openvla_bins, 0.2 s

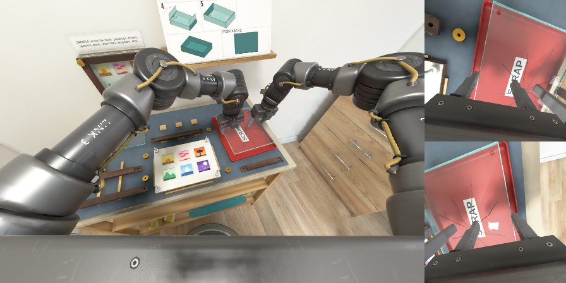R 224 -96 735, -18 51 84, 94 -17 30, 71. L 89 -61 709, 8 44 89, 94 -34 9, 71. Base. Head 0 53. Camera 596, 0 -61 -79

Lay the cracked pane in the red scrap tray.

128 131 133 127 129 129 162 127 131 134 128 128 128 162 128 128 128 128 128
